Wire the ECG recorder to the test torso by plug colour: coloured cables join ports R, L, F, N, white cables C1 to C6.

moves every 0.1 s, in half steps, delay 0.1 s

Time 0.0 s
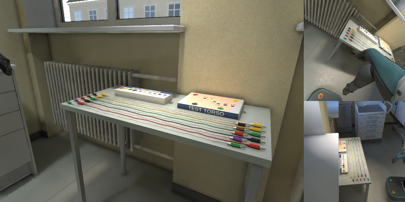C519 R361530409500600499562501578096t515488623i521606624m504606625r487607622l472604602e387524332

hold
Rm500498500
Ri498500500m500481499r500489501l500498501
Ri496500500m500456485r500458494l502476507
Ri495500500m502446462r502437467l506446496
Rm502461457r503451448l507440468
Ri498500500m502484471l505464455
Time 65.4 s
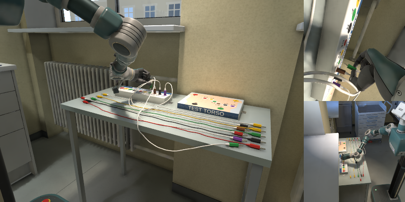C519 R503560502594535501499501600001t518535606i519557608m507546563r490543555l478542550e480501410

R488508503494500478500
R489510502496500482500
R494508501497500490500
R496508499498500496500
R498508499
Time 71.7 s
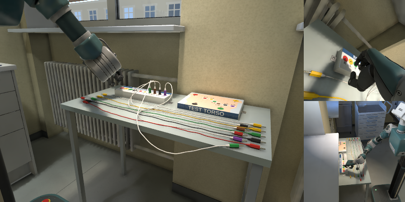C519 R448565515518598508572481567010t517529606i518565607m506544574r490540566l479539560e453524417

R438536518531526551500e453530479
R453542512526522542500e461526478
R471544505519516532500
R485542503513510520500
R493532502507504510500
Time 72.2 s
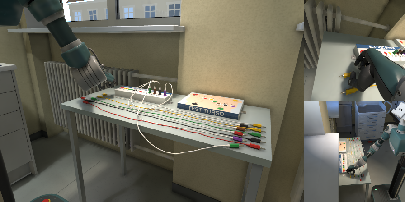C519 R435575519485594530588499548010t517529606i518565607m506544574r490540566l479539560e444530413

R497520500504502505500
R498508499
hold
hold
R495508496504506501500
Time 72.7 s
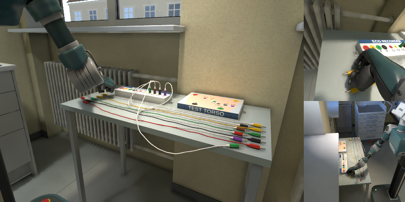C519 R434579519482593532588501547010t517529606i518565607m506544574r490540566l479539560e443531412

R492516497509512502500
R491522496509512502500
R494520498507508500500
R498518499
R500512500
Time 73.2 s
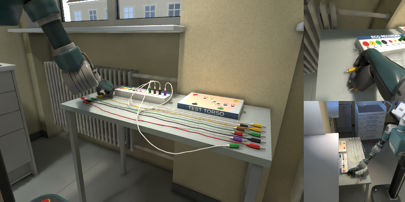C519 R433583519483591539591499541010t517529606i518564607m506544574r490540566l479539560e439533410

R500504500500502500500
hold
Ri499500501
hold
hold
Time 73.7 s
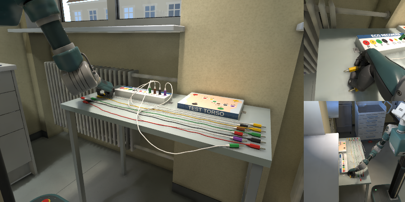C519 R433584519484591539592499540010t517529606i518564608m506544574r490540566l479539560e438533410

Rt500505500i501495500
hold
Ri500500499
Rt500501499i500496498
Rt501508495i502489494m500500497r500500497l500500498
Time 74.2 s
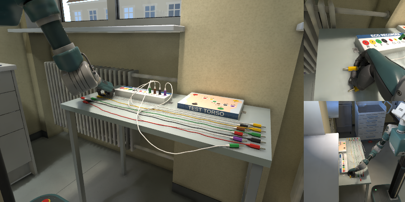C519 R434584519484591539592499540004t517533606i518561608m506544574r490540566l479539560e438533410

Rt502515492i503483491l500500497
Rt501512494i502488494m500500497r500500497l501500497
Rt501508497i501492497m500500497r500500497l501501497
Rt501506497i501493497m500500497r500500497
Rt500506497m500500497r500500497l500500498
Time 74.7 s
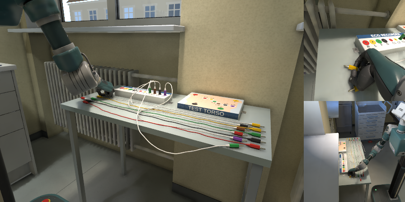C519 R434584519484591539592499540000t518535606i519557607m506544569r490540561l479540555e438533410

Rm500500497r500500497l500500498
hold
Rm500500497r500501498l500501498
hold
R498496499
R498492499m500501498r500501499l500501499
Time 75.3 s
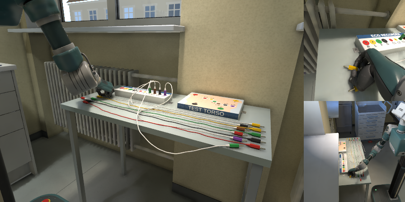C519 R434584519484591539592499540001t518535605i519557607m506544564r490540558l479540552e439533410

R504482498498498499500
R511470498495494494500e524490505
R522460501488488486500r499501499e538482516
R534452505479480479500
R547450508469470471500
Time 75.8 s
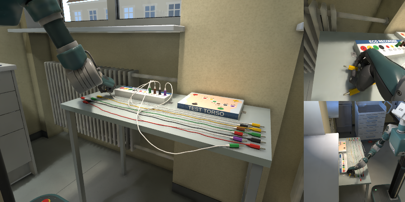C519 R438576519488595531588496547001t518535605i519557607m506545563r490542557l478541551e445530413

R559450512461462462500t501507496i501492496r500501499
R563454513456458456500t501506497i501493497
R565454514452456454500
R566458510451456452500i501493496
R568462504452458451500t500509497i501491496
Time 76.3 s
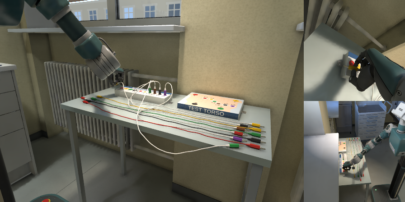C519 R455565521519598494563492577001t519535605i519557607m506545563r490543556l478541551e458518426

R572468492456462446500e543450533
R577474478459466441500
R584482463465472438500
R586492450470476434500
R586500447473480437500
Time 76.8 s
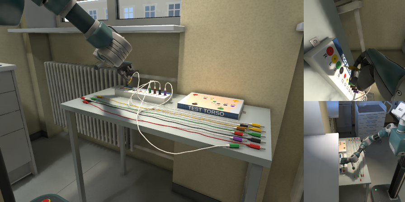C519 R477558514567570476536497593001t518535606i518557608m506545563r490543556l478541551e468509428

R579506452478482443500e528484473
R565512464483486457500e520486480
R548516476490490470500
R531516486493494482500
R516512492497496490500
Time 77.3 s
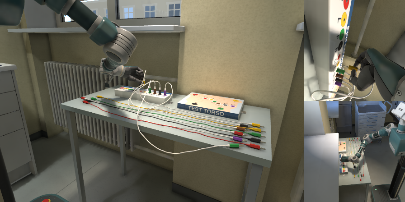C519 R494560505589539477525500597001t518535606i518557608m506545563r490543556l478541551e472507423

R508506496
hold
hold
hold
R494502501505500496500
R494506501512500494500
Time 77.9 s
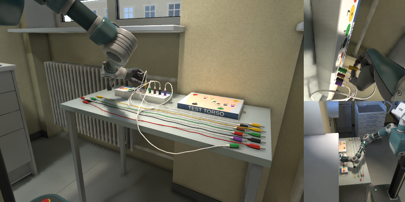C519 R495561505590538477524500597001t518535606i518557608m506545563r490543556l478541551e472507422

R492510501517500491500
R494508501517500491500
R494510501512500494500
R497508500507500498500
R496510499
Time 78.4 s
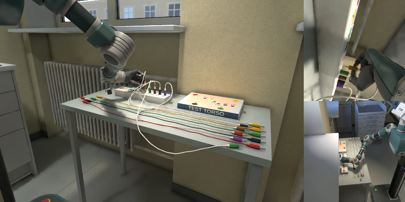C519 R494563506592534482524487596001t518535606i518557608m506545563r490543556l478541551e469510423

R498508499
R498508499
R498506499
hold
hold
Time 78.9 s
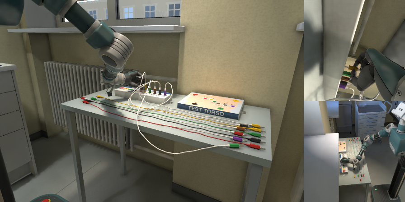C519 R494565506592534482524486596001t518535606i518557608m506545563r490543556l478541551e468511423

Rt501510494i502489493
Rt502512493i503488492
Rt502514492i503486491
R498502499t503520487i505480486
R498504499503500500500t503524484i505478483
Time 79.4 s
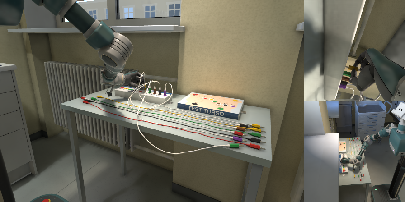C519 R494566506592534482524486596000t518535606i518557608m506545563r490543556l478541551e468511423

R497508498504500501500
R497510498
R495512496503500502500t504523484i505477482
R494514495
R493518492
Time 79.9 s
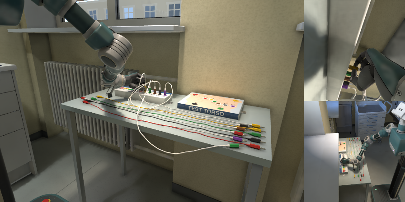C519 R495567505592536483524483596000t517536606i519557608m506545563r490543556l478541551e468511422

R490522493
R492524491
R490524490
R490524490
R490522490
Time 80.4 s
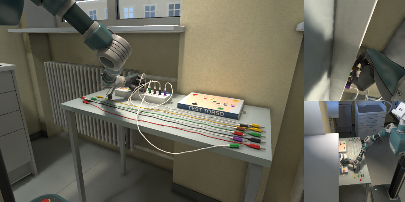C519 R495569505592536483525482595000t515538605i518558608m506545563r490543556l478541551e467512423

hold
hold
R498500499500500500500
hold
R498500499
hold
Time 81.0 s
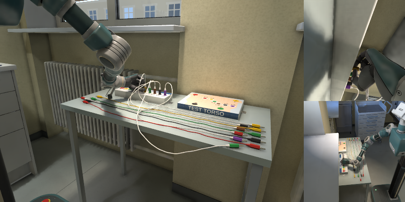C519 R495569505592536483525482595000t515537605i519558608m506545563r490543556l478541551e467512422

R498498499500500500500
hold
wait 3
R494510495498500499500t502512493i502487492
R490518490497498500500t499500500i500499500
R490518490497498500500t500499500i499500500
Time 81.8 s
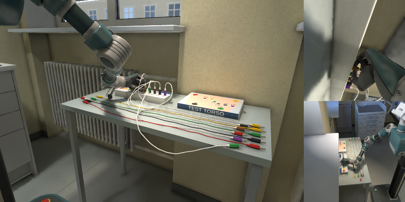C519 R495569505592535483525482595000t515538605i521558609m506545563r490543556l478541551e466513422

R493510492t501497500i499500499
R500498497t501496500i500499498
R501494498t500496500i500500498
R497490500501500498500t501495501i499503498m500499504r500500503l500499502
R493488502t501496501m500499506r500499504l500498505
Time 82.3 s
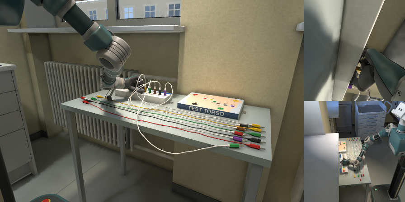C519 R494571505592536483524483596005t515533605i519563609m506545563r490543556l478541551e466513422

R481484505503500500500t502497501i499502499m500500506r500497504
R468480509502500504500m500500506r500499505
R451470508502500511500m500500505r500499505l501500502
R440460507503498520500i500499500m500500504r500500504
R422456503505498534500l501500502
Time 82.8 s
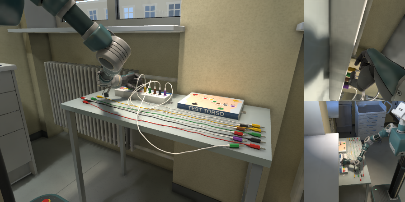C519 R487566506590541484525483595010t517530606i517565607m506544572r490540564l478539557e467513422

R407460500508496546500m500500501r500500501l500500502e513494487
R389474493508494559500r500500501e508498483
R377492489509494567500e500506477
R365508485510494573500e491516473
R362516483511494574500e486522469
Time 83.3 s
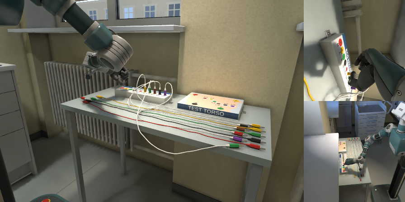C519 R460561506562578491528488595009t517530606i518565607m506544574r490540566l478539559e467514417

R362520480510494576500e485522463
R363522481510494576500e484522462
R372526483511494571500e482522461
R385532485510494563500e481522463
R406538488508496552500
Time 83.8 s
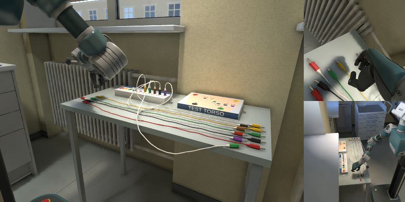C519 R425568502505600502527497596009t517530606i518565607m506544574r490540566l478539559e462520408

R424544490507496540500
R448544493504498528500
R468538496502498517500
R481528498
R488520499500500503500
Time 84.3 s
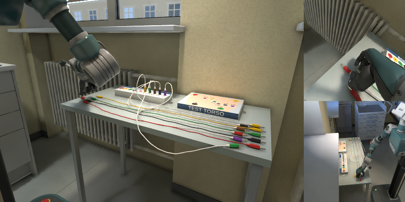C519 R409577501478597506526500597009t517530606i518565607m506544574r490540566l478539559e458523404

hold
hold
hold
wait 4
R497508500502504501500
R496516499502506501500
